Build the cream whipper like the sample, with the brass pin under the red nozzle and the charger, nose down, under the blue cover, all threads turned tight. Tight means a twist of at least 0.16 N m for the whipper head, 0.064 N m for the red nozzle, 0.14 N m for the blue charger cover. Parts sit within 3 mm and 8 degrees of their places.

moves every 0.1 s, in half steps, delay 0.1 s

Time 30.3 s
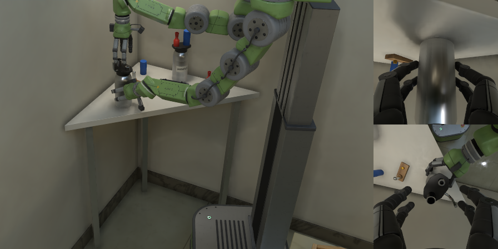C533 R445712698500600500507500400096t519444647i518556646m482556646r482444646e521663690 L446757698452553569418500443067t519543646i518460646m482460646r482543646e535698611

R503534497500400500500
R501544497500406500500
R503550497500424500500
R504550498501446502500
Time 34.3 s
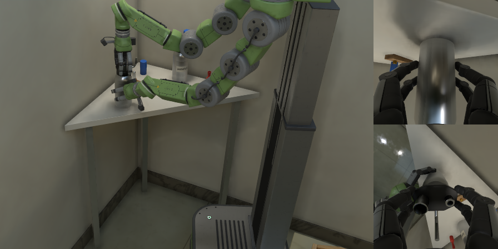C533 R445726698499600501471498596076t519453647i518545646m482547647r482451647e518691690 L446757698451554569418499443067t519543646i518460647m482460647r482543646e535698610

Li501530494m501530493r501467493
Li501530494m501530493r501467493
Rt500512499i500481498m500480498r500522498 Li501530494m501530493r501467493
Rt500501500i500498500m500498500r500502500 Li502530494m501530493r501467493
Rt500499500i500501500m500501500r500499500 Li502530494m501530493r501467493
Rt500499500i500501500m500501500r500499500 Li502530494m502530493r501467493
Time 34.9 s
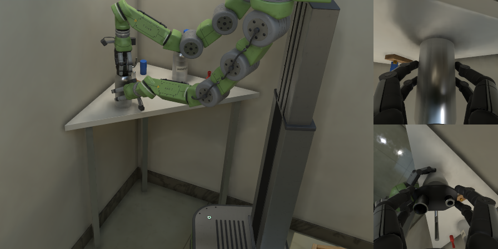C533 R445726698500600502471498596079t519451647i518547646m482548646r482450647e517691690 L446757698451554569418499443067t519543646i518460647m482460647r482543646e535698611

Rt500498500i500501500m500501500r500499500 Li502530494m502530493r502467493
Rt500498500i500502500m500502500r500498500 Li502530494m502530493r502467493
Rt499493500i500509500m500508500r500493500 Li502530494m502530493r502467493
Rt499493500i500510500m500507500 Li502530494m502530493r502467493
Ri500506500r500496500 Li502530494m502530494r502467493
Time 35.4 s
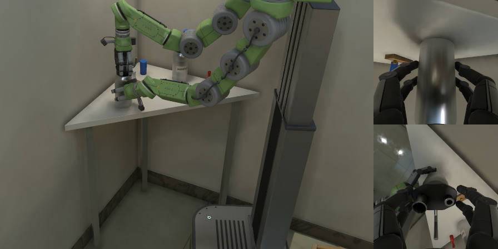C533 R445726698500600501471499596091t519446647i518553647m482553647r482445647e517690690 L446757698451553569418500443067t519543646i518460647m482460647r482543646e535698611

Rt500499500m500501500r500501500 Li502530494m502530494r502467493
Rt500501500 Li502530494m502530493r502467493
Li502530494m502530493r502467493
R501492497500496500500 Lt499482497i502530494m502530493r502467493
R501480497500490500500 Li502530494m502530493r502467493
R504470498500484500500 Li502530494m502530493r502467493
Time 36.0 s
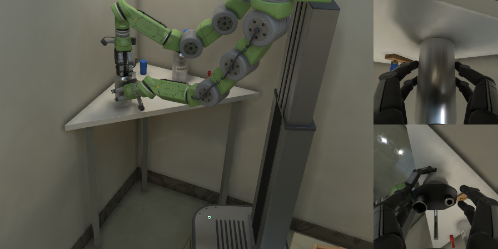C533 R445725698500600501470499595097t519444647i518556647m482556647r482444647e517690690 L446757698452553569418500443067t519543646i518460647m482460647r482543647e535698611

R506466498500480500500 Li502530494m502530493r502467493
R506458498498460501500 Li502530494m502530493r502467493
R506450498498432501500 Li502530494m502530493r502467493
R504450498500408500500e503436501 Li502530494m502530493r502467493e500498500
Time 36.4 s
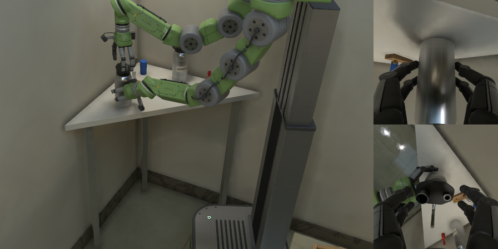C533 R445719698500600500453500589097t519444647i518556647m482556647r482444647e517684690 L446757698452553569418500443067t518543646i518460647m482460647r482543647e535698611

R501458497500394500500e506426499 Li502530494m502530493r502467493e500498500
R501472497500386500500e508432499 Li502530494m502530493r502467493e500498500
R503486497498384501500e506452499 Li502530494m502530493r501467493
R503494497500384500500e504468500 Li501530494m501530493r501467493e494492502
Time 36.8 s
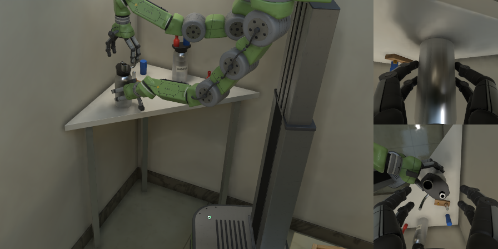C533 R445711698500600500407500536097t519444647i518556647m482556647r482444647e519671690 L446757698452553569418500443067t518543646i518460647m482460647r482543647e535698611

R501496497500386500500 Li501530494m501530493r501467493
R504498498500384500500 Li501530494m501530493r501467493
R504496498498384501500 Li501530494m501530493r501467493
R504498498500384500500 Li501530494m501530493r501467493
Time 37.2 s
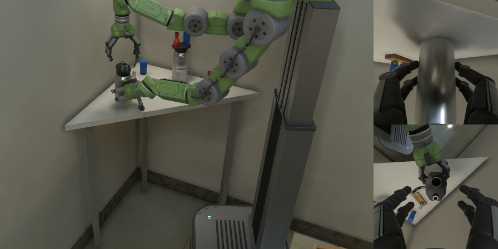C533 R445711698501600499411500455097t519444647i518556647m482556647r482444647e520666690 L446757698452553569418500443067t518543646i518460647m482460647r482543647e535697611

R501498497501384502500 Li501530494m501530493r501467493
R503498497501384502500e502474499 Li501530494m501530493r501467493e498500501
R504498498500384500500 Li501530494m501530493r501467493
R504498498500384500500 Li501530494m501530493r501467493
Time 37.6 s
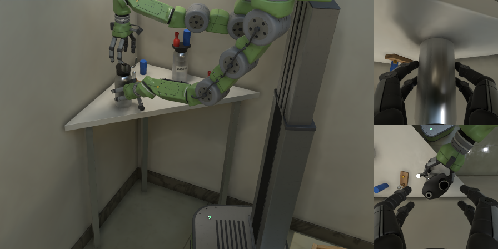C533 R445711698500600500473500404097t519444647i518556647m482556647r482444647e521662690 L446757698452553569418500443067t518543646i518460647m482460647r482543647e535697611

R501496497498384501500 Lt500482497i501530494m501530493r501467493
R503498497499384503500e498496501 Li501530494m501530493r501467493
R503496497501384502500 Li501530494m501530493r501467493
R504498498501384502500e497502499 Li501530494m501530493r501467493
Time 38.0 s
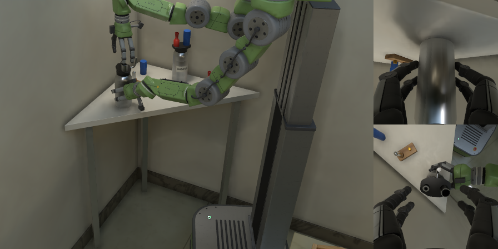C533 R445711698500600499561499421097t519444647i518556647m482556647r482444647e522658690 L446757698452553569418500443067t518543646i518460647m482460647r482543647e535698611

R504496498500382500500 Li501530494m501530493r501467493
R504498498500384500500e496500500 Li501530494m501530493r501467493
R501496497501384502500e496504500 Li501530494m501530493r501467493
R503500497501382502500 Li501530494m501530493r501467493e498496501
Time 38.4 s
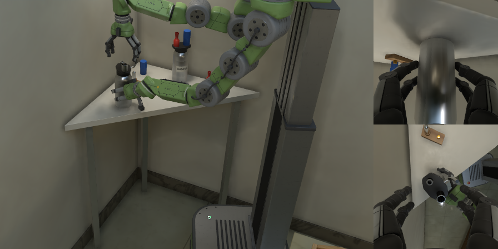C533 R445711698501600499598499482097t519444647i518556647m482556647r482444647e521657690 L446757698452553569418500443067t518543646i518460647m482460647r482543646e535698611

R504498498500382500500e496500502
R504498498500384500500e496506502 Le496494502
R504500498498384501500e496510502
R503508497498384501500
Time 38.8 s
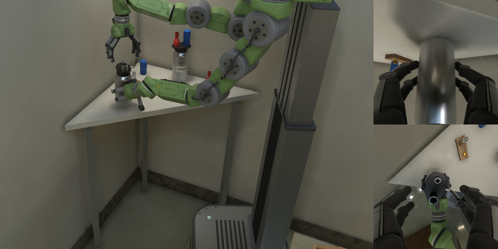C533 R445711698501600500580500560097t519444647i518556647m482556647r482444647e521658690 L446757698452553569418500443067t518543646i518460647m482460647r482543647e535699611

R503522497500384500500e498510501
R503534497501392502500e500518500
R503546497499404503500e500522500 Le498496501
R504550498498428501500
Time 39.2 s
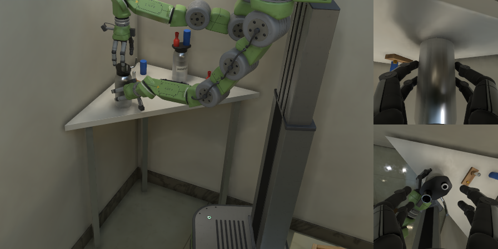C533 R445717698501600499503501600097t519444647i518556647m482556647r482444647e522661690 L446757698452553569418500443067t518543646i518460647m482460647r482543646e535699611

R504550498500450500500
R504536498501474502500
R503514497501490502500
hold
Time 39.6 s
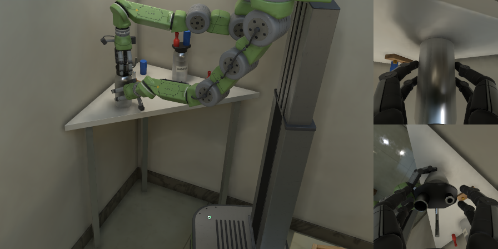C533 R445725698501600499472501596097t519444647i518556647m482556647r482444647e522663690 L446757698452553569418500443067t518543646i518460647m482460647r482543647e535698611

hold
hold
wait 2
R501496497
hold
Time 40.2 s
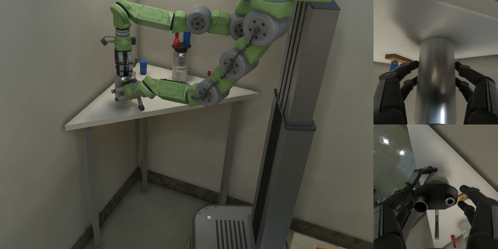C533 R445725698500600499471501596097t519444647i518556647m482556647r482444647e522664690 L446757698452553569418500443067t518543646i518460647m482460647r482543647e535698611

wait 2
R502498499t500504500i500495500m500495500r500504500
R502500499t500510500i500490500m500490500r500510500
R502500499t500511500i500488500m500488500r500512500
Rt500509500i500488500m500488500r500512500
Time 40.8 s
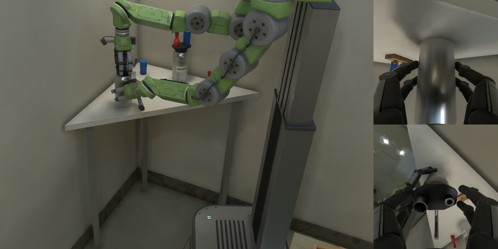C533 R445725698500600499471501596089t519448647i518552646m482552647r482448647e522664690 L446757698452553569418500443067t518543646i518460647m482460647r482543646e535698611

Rt500499500i500493500m500492500r500507500
R502498499500508500500t500511500i500477498m500476498r500524498
R504498498500546500500t500524498i500462493m500461493r500539493
R504498498500588500500t500528496i500459491m500458491r500545491
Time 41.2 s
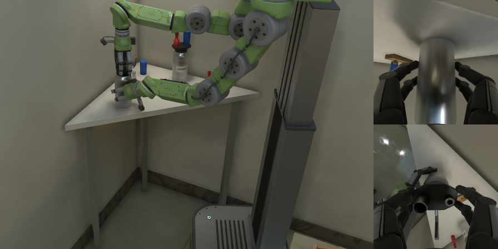C533 R445726698501600499473501596081t519450647i518547646m482547647r482450646e522664690 L446757698452553569418500443067t518543646i518460647m482460647r482543647e535698611

R503498497500610500500m500460491
R501498497500614500500
R503498497502614499500
R504498498502614499500
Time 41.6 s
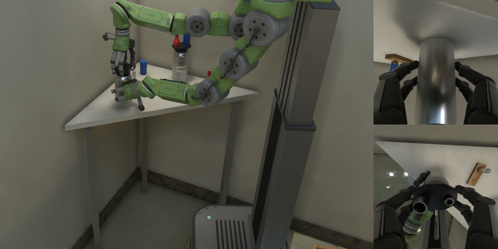C533 R445726698500600499541501591078t520452647i518546646m482546647r482452647e522667690 L446757698452553569418500443067t518543646i518460647m482460647r482543647e535698611

R504498498500614500500
R504498498500614500500
R504498498502614499500
R503498497502614499500
